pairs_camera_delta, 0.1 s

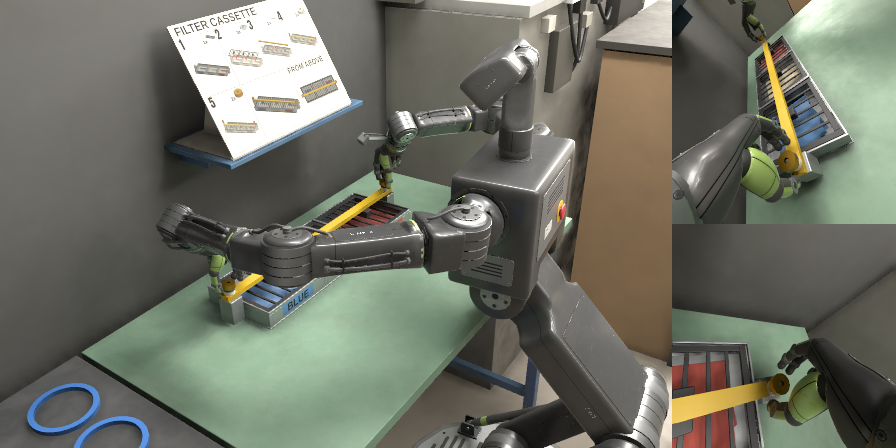R 139 -126 1915, 4 87 49, -25 -46 85, 46, tips 15 16 124, 24 77 125, 6 77 125, -10 40 65, -22 39 59. L -238 128 1489, 5 88 47, -50 43 -75, 46, tips 15 -16 124, 24 -77 125, 6 -77 125, -10 -40 66, -22 -39 59. Base. Camera 915, -5 -88 -48

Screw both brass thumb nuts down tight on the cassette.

R: position x=+0 y=+0 z=+1 rotation rx=-0.4 ry=-6.1 rz=-3.4 grip=+1 thumb thumb_x=+0 thumb_y=+0 thumb_z=+0 index index_x=+0 index_y=+1 index_z=+0 middle middle_x=+0 middle_y=+1 middle_z=+0 ring ring_x=+0 ring_y=+0 ring_z=+0 little little_x=+0 little_y=+0 little_z=+0 | L: position x=+0 y=+0 z=+0 rotation rx=-0.4 ry=-6.1 rz=-3.4 grip=+1 thumb thumb_x=+0 thumb_y=+1 thumb_z=+0 index index_x=+0 index_y=+0 index_z=+0 middle middle_x=+0 middle_y=-1 middle_z=+0 ring ring_x=+0 ring_y=+0 ring_z=+0 little little_x=+0 little_y=+0 little_z=+0 | base forward=+0 left=+0 turn_left=+0.0
